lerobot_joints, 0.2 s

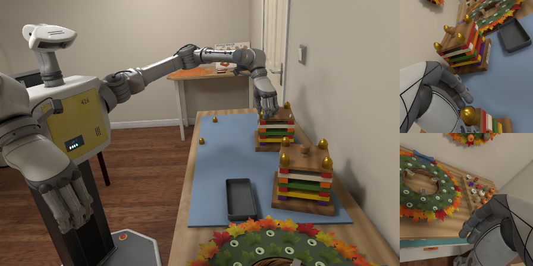R joints 94 95 -71 114 -96 76 -127, 543 -340 261, 0 0 -100, 98 -17 0, 30, tips 15 28 134, 25 73 135, 7 74 135, -11 74 132. L joints 76 85 -68 91 115 -58 -25, 667 442 171, -1 1 -100, -71 70 1, 36, tips 14 -25 134, 25 -77 135, 7 -77 135, -11 -77 132. Torso joints 650. Base. Camera 928 -536 558, -46 79 -42, 88 47 -8
{"right_j1.pos": 93.7, "right_j2.pos": 94.7, "right_j3.pos": -71.4, "right_j4.pos": 114.1, "right_j5.pos": -95.8, "right_j6.pos": 75.6, "right_j7.pos": -126.6, "right_grip.pos": 29, "right_thumb_x.pos": 14.8, "right_thumb_y.pos": 27.6, "right_thumb_z.pos": 133.8, "right_index_x.pos": 24.9, "right_index_y.pos": 73.3, "right_index_z.pos": 135.5, "right_middle_x.pos": 6.6, "right_middle_y.pos": 73.6, "right_middle_z.pos": 135.5, "right_ring_x.pos": -11.4, "right_ring_y.pos": 74.3, "right_ring_z.pos": 131.6, "left_j1.pos": 76.0, "left_j2.pos": 85.2, "left_j3.pos": -68.4, "left_j4.pos": 91.4, "left_j5.pos": 115.3, "left_j6.pos": -58.5, "left_j7.pos": -25.1, "left_grip.pos": 34, "left_thumb_x.pos": 14.4, "left_thumb_y.pos": -24.8, "left_thumb_z.pos": 133.9, "left_index_x.pos": 24.9, "left_index_y.pos": -76.7, "left_index_z.pos": 135.3, "left_middle_x.pos": 6.8, "left_middle_y.pos": -76.5, "left_middle_z.pos": 135.2, "left_ring_x.pos": -11.3, "left_ring_y.pos": -77.3, "left_ring_z.pos": 131.6, "t1.pos": 650.1, "forward.pos": 0.0, "left.pos": 0.0, "turn_left.pos": 0.0}

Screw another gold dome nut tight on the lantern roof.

{"right_j1.pos": 93.6, "right_j2.pos": 94.6, "right_j3.pos": -71.4, "right_j4.pos": 114.0, "right_j5.pos": -95.9, "right_j6.pos": 75.6, "right_j7.pos": -126.6, "right_grip.pos": 29, "right_thumb_x.pos": 14.7, "right_thumb_y.pos": 27.7, "right_thumb_z.pos": 133.8, "right_index_x.pos": 24.9, "right_index_y.pos": 73.2, "right_index_z.pos": 135.5, "right_middle_x.pos": 6.6, "right_middle_y.pos": 73.7, "right_middle_z.pos": 135.4, "right_ring_x.pos": -11.4, "right_ring_y.pos": 74.3, "right_ring_z.pos": 131.6, "left_j1.pos": 77.9, "left_j2.pos": 89.4, "left_j3.pos": -75.1, "left_j4.pos": 103.4, "left_j5.pos": 94.2, "left_j6.pos": -49.0, "left_j7.pos": 13.1, "left_grip.pos": 35, "left_thumb_x.pos": 14.1, "left_thumb_y.pos": -24.2, "left_thumb_z.pos": 133.8, "left_index_x.pos": 24.9, "left_index_y.pos": -76.8, "left_index_z.pos": 135.3, "left_middle_x.pos": 6.9, "left_middle_y.pos": -76.5, "left_middle_z.pos": 135.2, "left_ring_x.pos": -11.2, "left_ring_y.pos": -77.4, "left_ring_z.pos": 131.5, "t1.pos": 650.4, "forward.pos": 0.0, "left.pos": 0.0, "turn_left.pos": 0.0}
